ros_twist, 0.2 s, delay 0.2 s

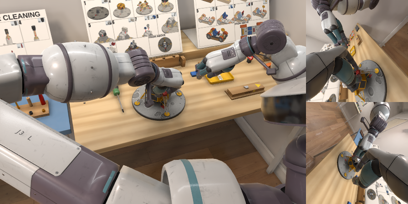R 678 28 953, 47 20 -86, -22 97 10, 9, tips 22 37 153, 23 80 155, 9 54 93. L 650 177 897, 43 7 -90, -33 94 -9, 10, tips 21 -37 153, 23 -80 155, 9 -54 83. Camera -41 280 1523, 71 -6 -70, -6 -100 3

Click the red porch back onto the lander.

right_twist: {linear: {x: 0.000, y: 0.000, z: 0.000}, angular: {x: 0.00, y: 0.00, z: 0.00}}
right_gripper: {position: 0.009}
right_thumb: {thumb_x: 0.000, thumb_y: 0.000, thumb_z: 0.000}
right_index: {index_x: 0.000, index_y: 0.000, index_z: 0.000}
right_middle: {middle_x: 0.000, middle_y: 0.000, middle_z: 0.000}
left_twist: {linear: {x: -0.068, y: 0.078, z: 0.102}, angular: {x: 0.00, y: 0.00, z: 0.00}}
left_gripper: {position: 0.016}
left_thumb: {thumb_x: 0.000, thumb_y: 0.009, thumb_z: 0.000}
left_index: {index_x: -0.005, index_y: -0.016, index_z: 0.000}
left_middle: {middle_x: 0.000, middle_y: 0.001, middle_z: 0.010}
